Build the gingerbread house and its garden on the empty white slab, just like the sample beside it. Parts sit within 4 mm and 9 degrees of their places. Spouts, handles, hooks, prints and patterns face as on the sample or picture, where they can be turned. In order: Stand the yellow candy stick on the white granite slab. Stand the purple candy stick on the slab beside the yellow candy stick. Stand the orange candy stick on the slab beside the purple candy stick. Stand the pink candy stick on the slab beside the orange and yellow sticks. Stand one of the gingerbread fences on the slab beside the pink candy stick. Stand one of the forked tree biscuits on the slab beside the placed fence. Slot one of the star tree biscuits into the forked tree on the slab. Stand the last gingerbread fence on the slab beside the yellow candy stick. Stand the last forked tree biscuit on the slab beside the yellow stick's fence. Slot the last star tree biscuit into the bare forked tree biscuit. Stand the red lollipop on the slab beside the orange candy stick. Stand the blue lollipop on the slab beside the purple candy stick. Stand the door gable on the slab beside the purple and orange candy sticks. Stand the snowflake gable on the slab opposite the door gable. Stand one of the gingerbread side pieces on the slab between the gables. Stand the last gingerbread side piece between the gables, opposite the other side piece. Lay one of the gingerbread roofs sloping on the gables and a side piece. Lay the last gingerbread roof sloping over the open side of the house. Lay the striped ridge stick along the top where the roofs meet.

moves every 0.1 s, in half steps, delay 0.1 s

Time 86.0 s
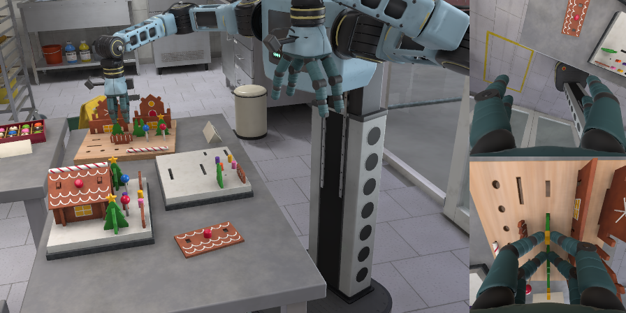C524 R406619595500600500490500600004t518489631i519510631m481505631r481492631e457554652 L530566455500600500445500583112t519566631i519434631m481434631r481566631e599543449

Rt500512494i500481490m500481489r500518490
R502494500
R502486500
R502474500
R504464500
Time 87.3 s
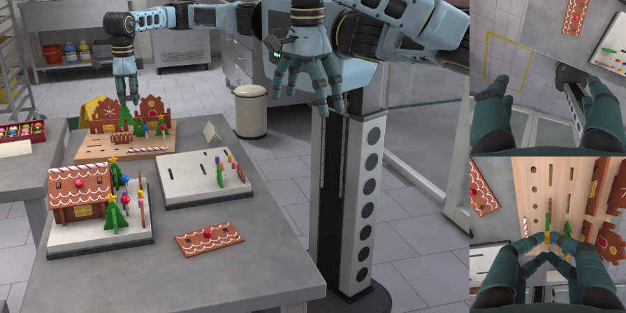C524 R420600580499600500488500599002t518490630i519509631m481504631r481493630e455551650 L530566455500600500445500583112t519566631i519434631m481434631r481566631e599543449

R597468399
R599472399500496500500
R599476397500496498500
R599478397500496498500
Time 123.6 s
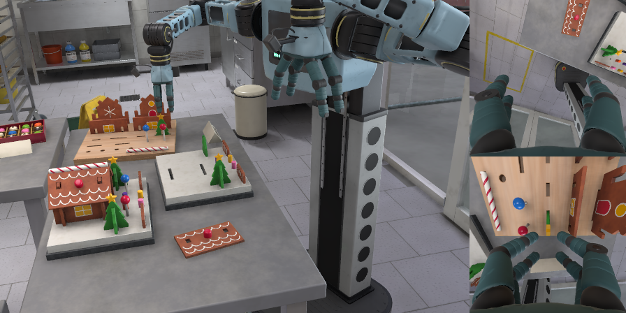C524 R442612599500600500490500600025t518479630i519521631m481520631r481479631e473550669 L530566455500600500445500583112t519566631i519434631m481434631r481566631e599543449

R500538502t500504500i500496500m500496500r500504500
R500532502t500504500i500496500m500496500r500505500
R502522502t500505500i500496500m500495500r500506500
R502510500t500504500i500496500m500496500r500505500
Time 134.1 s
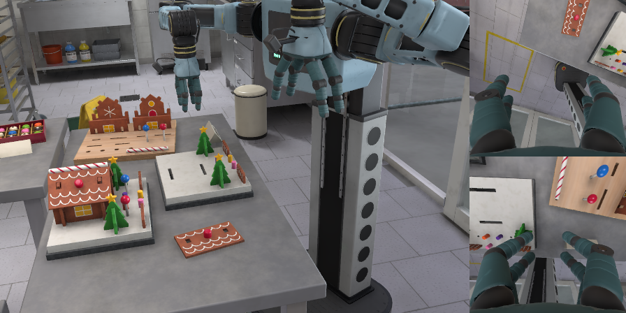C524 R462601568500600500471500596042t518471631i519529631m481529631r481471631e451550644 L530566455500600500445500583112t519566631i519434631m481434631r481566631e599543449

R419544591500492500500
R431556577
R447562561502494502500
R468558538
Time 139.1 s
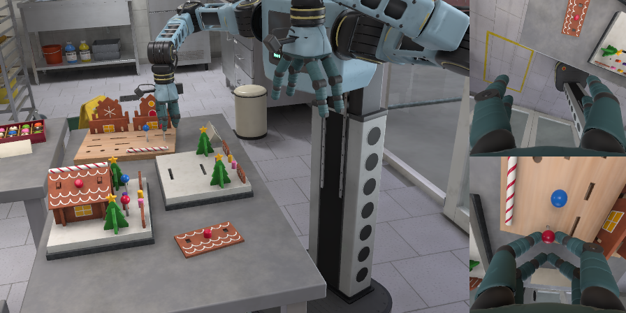C524 R445623587500600500465500594015t518485631i519517631m481506627r481492628e463554660 L530566455500600500445500583112t519566631i519434631m481434631r481566631e599543449

R500474500t500513495i500479491m500491496r500510496
R502464500500498500500r500509496
R508448492500494500500
R518436478500488498500
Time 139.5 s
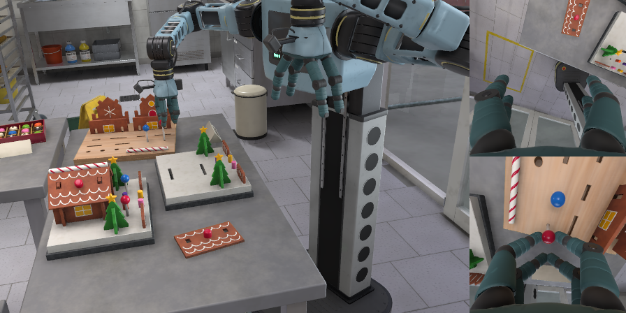C524 R445619587500600500464500593014t518486631i519517631m481505627r481493628e464553661 L530566455500600500445500583112t519566631i519434631m481434631r481566631e599543449

R538432450500480498500e466488464
R555436421500474498500e445486439
R571448399500470500500e431488411
R579460387500468500500e427492391
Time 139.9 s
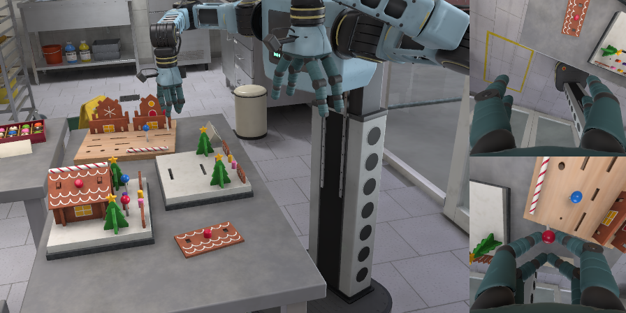C524 R451609578501600500454501589014t518486631i519517631m481505627r481493628e460552656 L530565455500600500445500583112t519566631i519434631m481434631r481566631e599543449

R583474383498468498500e429494375
R585482381498468498500e441494363
R585490381498470498500e451496354
R585496381498470498500e465498348
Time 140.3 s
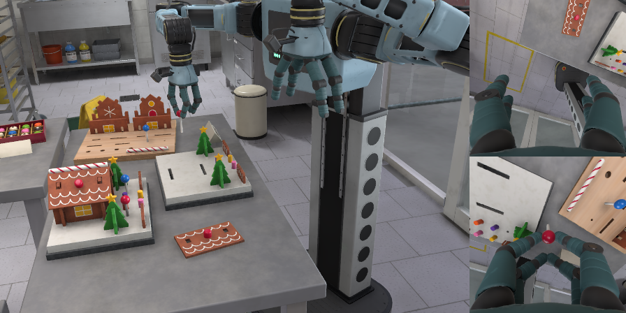C524 R464604560501600500439500579014t518486631i519517631m481505627r481493628e448550637 L530566455500600500445500583112t519566631i519434631m481434631r481566631e599543449

R585504379498470498500e477502346
R587510379496468498500e493506346
R587516379496468498500e507510350
R585522383496468498500e521514354
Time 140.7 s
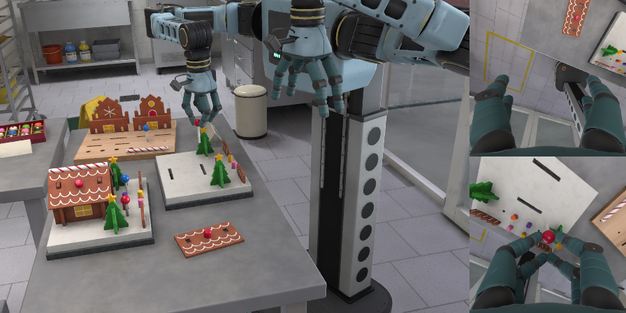C524 R477605540501600500426501568014t518486631i519517631m481505627r481493628e443550612 L530566455500600500445500583112t519566631i519434631m481434631r481566631e599543449

R577532391496470498500e529518370
R567542407496474498500
R547548436496480498500
R528546464496488500500
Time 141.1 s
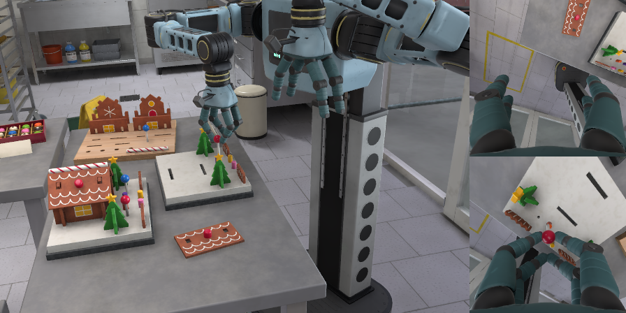C524 R489610523502600500416502555014t518486631i519517631m481505627r481493628e447552590 L530566455500600500445500583112t519566631i519434631m481434631r481566631e599543449

R512536486
R504522496
R500512502
R500506502
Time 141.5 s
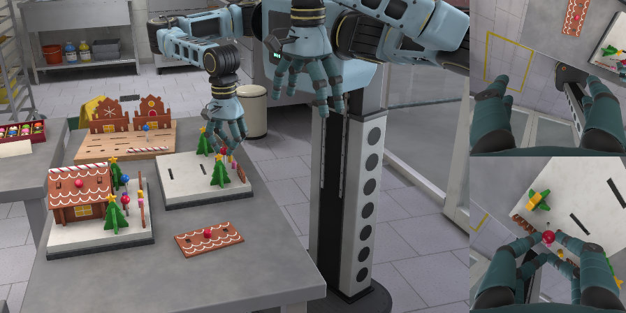C524 R491616519502600499414502552014t518486631i519517631m481505627r481493628e450555584 L530566455500600500445500583112t519566631i519434631m481434631r481566631e599543449

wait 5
R500498504
hold
hold
hold
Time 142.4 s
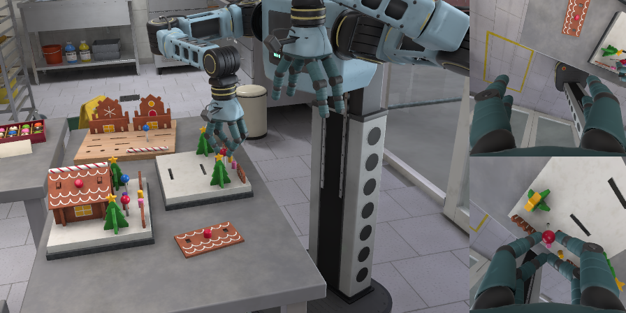C524 R491616519502600499414502552014t518486631i519517631m481505627r481493628e449556585 L530566455500600500445500583112t519566631i519434631m481434631r481566631e599543449

hold
R502500502502498500500t500512496i500478491
R502502500504498502500
R502504500
R502506500504500502500
R500506502
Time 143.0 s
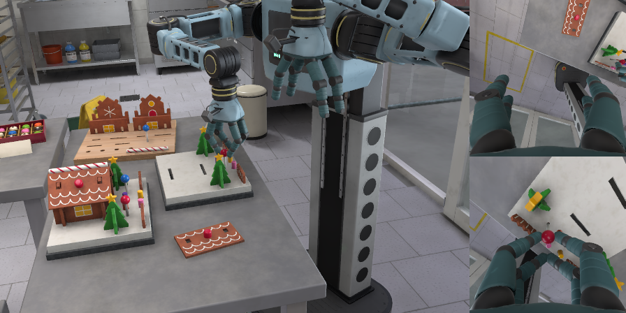C524 R492616519502600500414501551014t518485631i519516631m481505627r481493628e450556583 L530566455500600500445500583112t519566631i519434631m481434631r481566631e599543449

hold
R500504502
hold
R502504502
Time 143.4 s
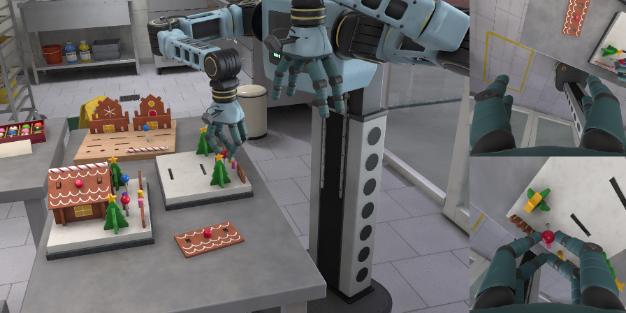C524 R491617519501600502414500551014t518485631i519516631m481505627r481493628e450556583 L530566455500600500445500583112t519566631i519434631m481434631r481566631e599543449

hold
hold
R500502504
R500504504
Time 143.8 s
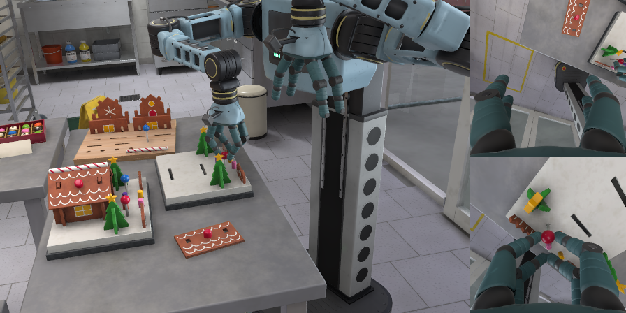C524 R492618519501600502414500551014t518485631i519516631m481505627r481493628e450556583 L530566455500600500445500583112t519566631i519434631m481434631r481566631e599543449

hold
R500504502
R500504502
R502506502
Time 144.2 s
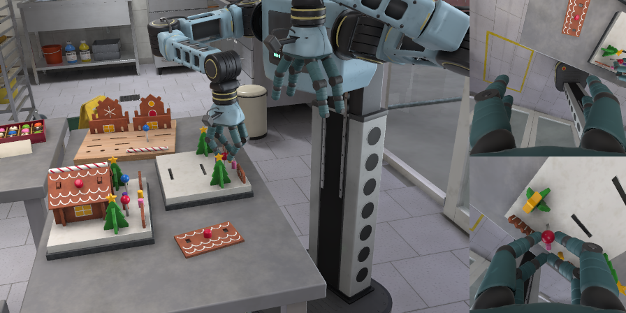C524 R492619519501600502414500551014t518485631i519516631m481505627r481493628e450557583 L530566455500600500445500583112t519566631i519434631m481434631r481566631e599543449

R502506502
R502508502
R500508502
R500508504
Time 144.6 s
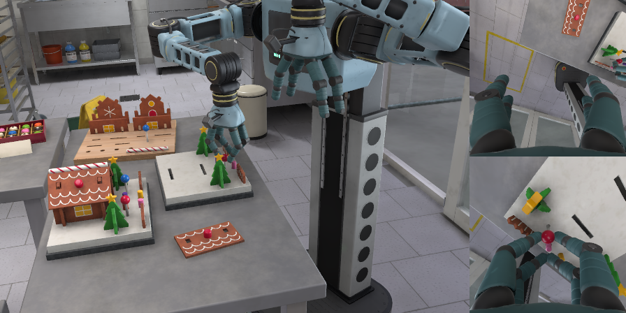C524 R492620519501600502414500551014t518485631i519516631m481505627r481493628e450557583 L530566455500600500445500583112t519566631i519434631m481434631r481566631e599543449

R500506504
hold
R500502502
hold
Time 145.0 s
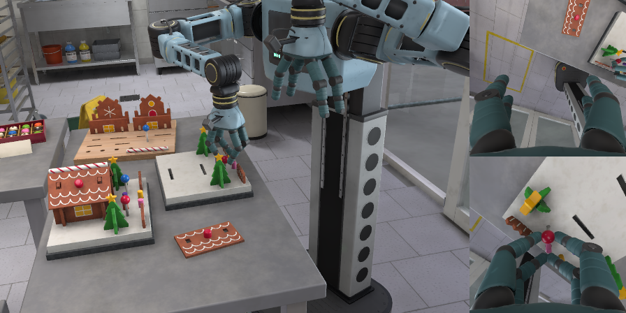C524 R492621519501600502414500551014t518485631i519516631m481505627r481493628e450558583 L530566455500600500445500583112t519566631i519434631m481434631r481566631e599543449

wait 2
Rt500510496i500484493m500494497r500507497
Rt500503499i500494498m500498499r500502499
Rt500499500i500501500m500501500r500499500
Rt500497500i500503500m500503500r500497500
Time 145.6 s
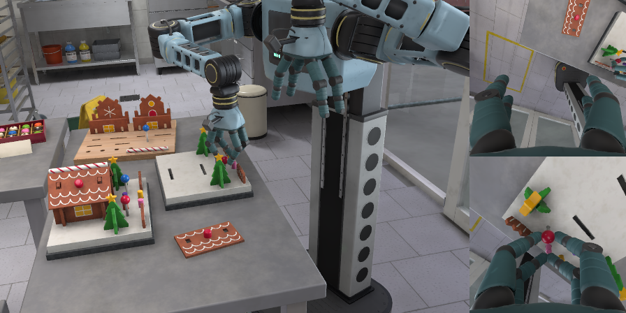C524 R492621519501600502414500551015t518485631i519516631m481505627r481493628e451558583 L530566455500600500445500583112t519566631i519434631m481434631r481566631e599543449

Rt500495500i500505500m500505500r500495500
Rt500485500i500515500m500518503r500484502
Rt500488500i500511500m500519503r500483503
Ri500507499m500516502r500486502
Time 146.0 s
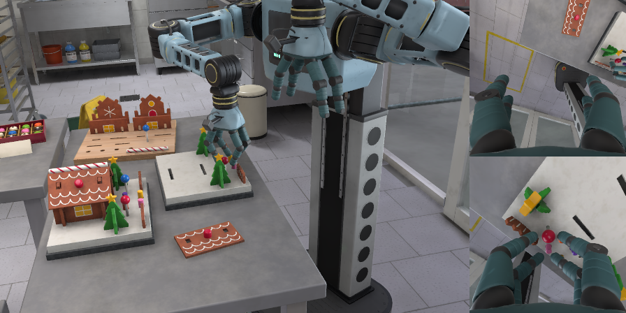C524 R492621519501600502414500551035t518474632i519526631m481516629r481483629e451558583 L530566455500600500445500583112t519566631i519434631m481434631r481566631e599543449

Rt500499500i500501500m500509501r500492501
Rm500505501r500495501
hold
Rr500498500
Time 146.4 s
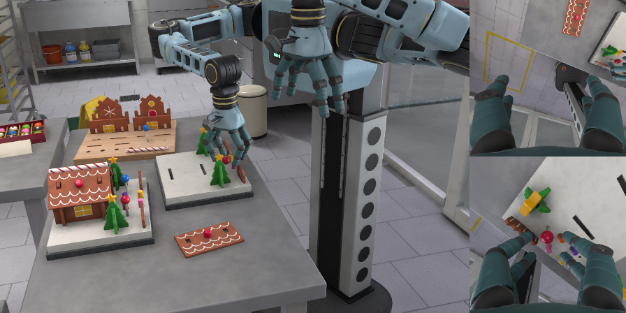C524 R492621519501600502414500551042t518471631i519529631m481528631r481472631e451558583 L530566455500600500445500583112t519566631i519434631m481434631r481566631e599543449

Rm500501500
Rm500501500
R500496504
R500494502
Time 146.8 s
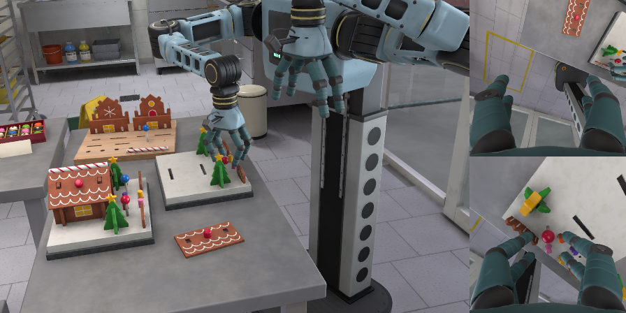C524 R492621519501600502414500551042t518471632i519529631m481529631r481471631e451558583 L530566455500600500445500583112t519566631i519434631m481434631r481566631e599543449

R500488502
R502478502
R500466504498502500500
R492450512500508500500
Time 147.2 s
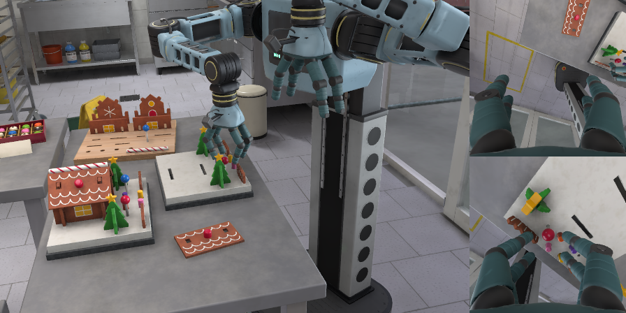C524 R492619519501600501414500551042t518471632i519529631m481529631r481471631e450557583 L530566455500600500445500583112t519566631i519434631m481434631r481566631e599543449

R478440526500516502500
R456438550500526502500
R437442573500532502500
R419454591500536500500
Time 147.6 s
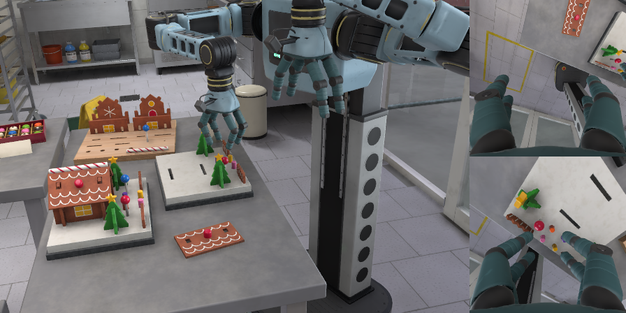C524 R487610523500600501419500559042t518471632i519529631m481529631r481471631e448553587 L530566455500600500445500583112t519566631i519434631m481434631r481566631e599543449

R413466601500538500500
R409478605500540500500
R409486607502540502500
R407492607502540502500
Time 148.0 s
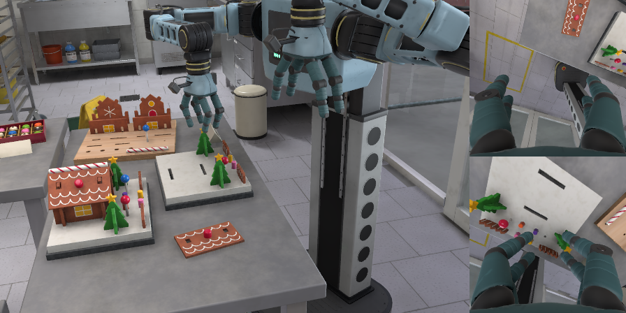C524 R473604539501600500433501575042t518471632i519529631m481529631r481471631e444551607 L530566455500600500445500583112t519566631i519434631m481434631r481566631e599543449

R407496607502540502500
R407502607502540500500
R407506607502540500500
R407510609502540502500
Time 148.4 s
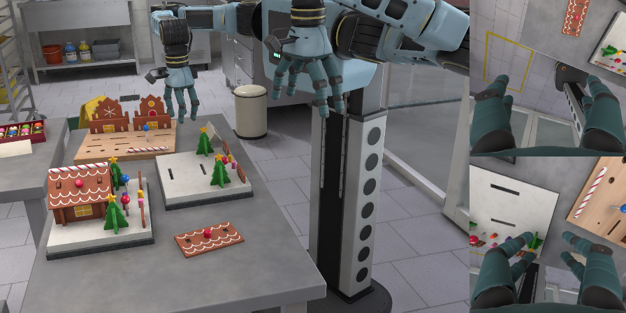C524 R458604555501600500452500588042t518471632i519529631m481529631r481471631e445551629 L530566455500600500445500583112t519566631i519434631m481434631r481566631e599543449

R407514607500540502500
R409520607500540502500
R411528603500538502500
R421536595502536502500
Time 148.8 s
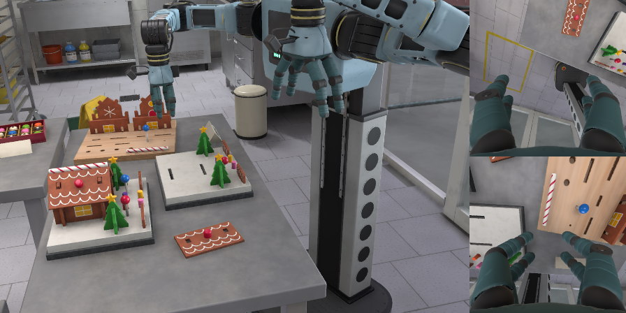C524 R443606572500600499472501596042t518471632i519529631m481529631r481471631e453551647 L530566455500600500445500583112t519566631i519434631m481434631r481566631e599543449

R433542581502532502500
R455544554502524502500
R476540530
R490530512500506502500
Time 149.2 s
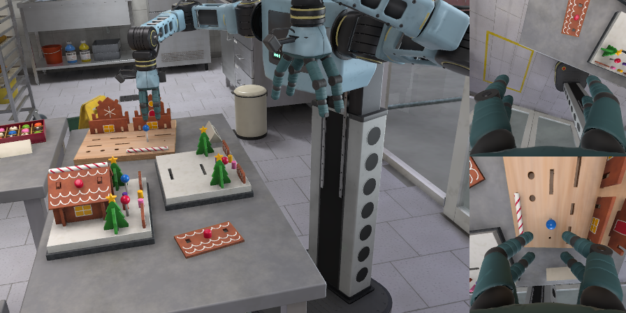C524 R433613584500600500489500599042t518471632i519529631m481529631r481471631e459552656 L530566455500600500445500583112t519566631i519434631m481434631r481566631e599543449

R500518504
R500508502
hold
hold
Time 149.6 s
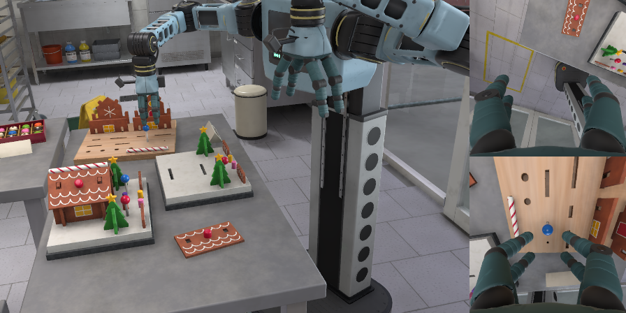C524 R432616585499600500490500600042t518471632i519529631m481529631r481471631e460553656 L530566455500600500445500583112t519566631i519434631m481434631r481566631e599543449

R502500500
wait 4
R502498500
hold
hold
R504508500t500506500i500494500m500495500r500505500
R504520500
R504532500500500498500m500495500r500505500
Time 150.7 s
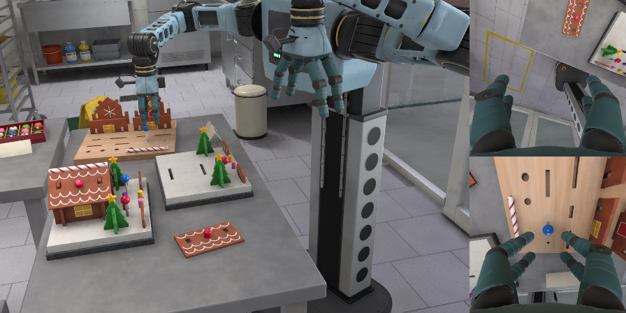C524 R432617585499600500490500600036t518474632i519527631m481527631r481473631e459553656 L530566455500600500445500583112t519566631i519434631m481434631r481566631e599543449

R502536502t500503499i500496499m500496499r500504499
R502532502t500501500i500499500m500498500r500502500
R502522502
hold
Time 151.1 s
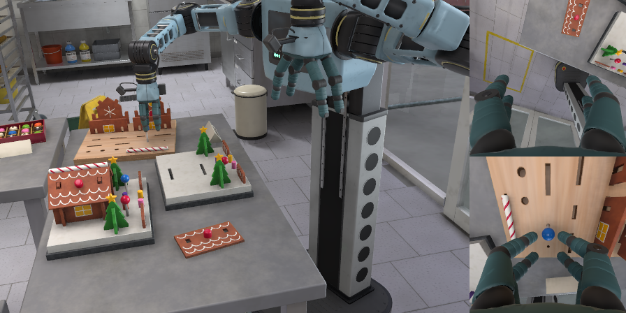C524 R432622585500600500490500600029t518477631i519523631m481523631r481477631e459554656 L530566455500600500445500583112t519566631i519434631m481434631r481566631e599543449

hold
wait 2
Rt500506500i500495500m500495500r500505500
hold
Rt500506500i500494500m500495500r500505500
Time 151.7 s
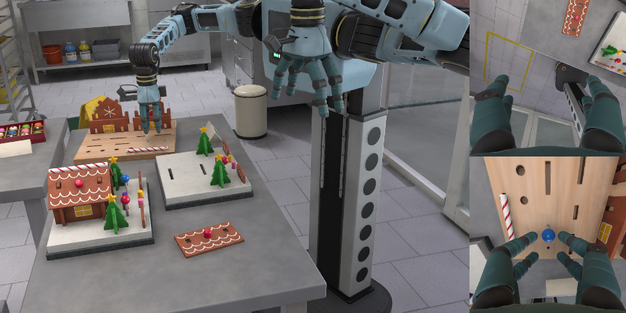C524 R433623585500600500490500600027t518479632i519522631m481522631r481478631e459555655 L530566455500600500445500583112t519566631i519434631m481434631r481566631e599543449

Rt500504500i500494500m500495500r500505500
Rt500502500i500498500m500499500r500501500
Rt500506498i500492497m500493498r500507498
Rt500511496i500485494m500487495r500513495
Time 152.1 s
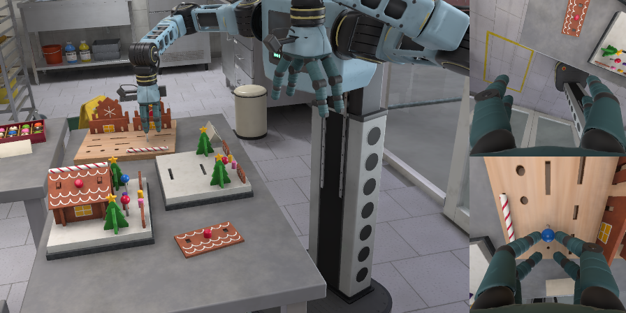C524 R433623585500600500490500600018t518484632i519518632m481516631r481483631e459555655 L530566455500600500445500583112t519566631i519434631m481434631r481566631e599543449

Rt500511495i500483493m500485494r500514494
Rt500511496r500510496
Rt500509497i500486495m500497499r500503499
Rt500508498i500487496m500499500r500501500
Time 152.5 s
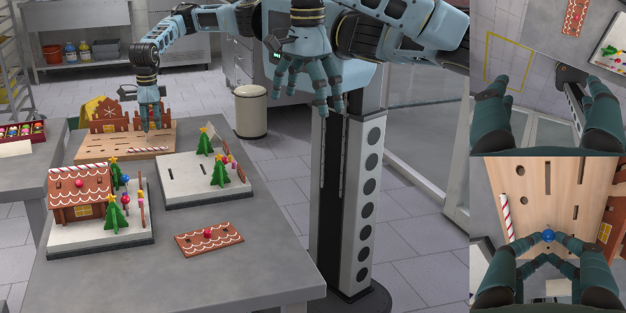C524 R433623585500600500490500600015t518486631i519517631m481506628r481493628e459555655 L530566455500600500445500583112t519566631i519434631m481434631r481566631e599543449

Rt500507497i500489496m500500501r500500501
Rt500506498i500490497m500501501r500499501
Rt500505498i500492497m500503501r500497501
Rt500504499i500493498m500504501r500496501
Rt500503499i500494498m500504501r500496501
Rt500504498i500492497m500501500r500499500
R502494502t500509497i500486495m500494498r500506498
R502486502t500513495i500480491m500487494r500513494
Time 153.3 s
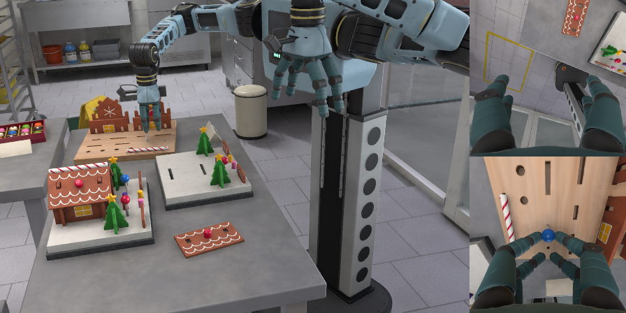C524 R433623585500600500490500600016t518485631i519517631m481510629r481489629e459555655 L530566455500600500445500583112t519566631i519434631m481434631r481566631e599543449

R502474500t500514494i500479491m500488494r500512494
R502464500t500513495r500509496
R508450496500502500500i500479491e496482500
R516436488e496482496
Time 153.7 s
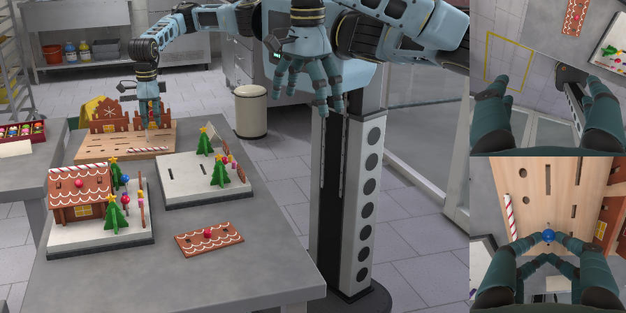C524 R433619585500600500490500600014t518486631i519516631m481505627r481494627e459554656 L530566455500600500445500583112t519566631i519434631m481434631r481566631e599543449

R536420472502504500500t500509497i500484494m500497499r500503499
R556412457t500508498i500486496m500499500r500501500
R573412443502504500500t500509497i500484494m500497499r500503499
R585418433500504498500t500511496i500482493m500494497r500506497
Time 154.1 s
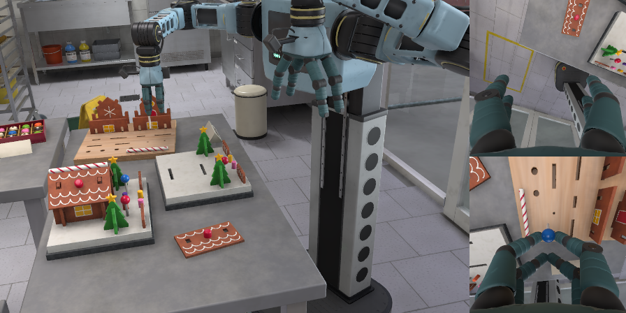C524 R438607580500600500492500600014t518486631i519516631m481506628r481493628e458551655 L530566455500600500445500583112t519566631i519434631m481434631r481566631e599543449

R593428427500506498500t500512495i500480491m500492496r500508496
R599436423t500514494i500479490m500491495r500509495
R603448419500504498500
R607458417500504498500t500513495i500479491e457474398
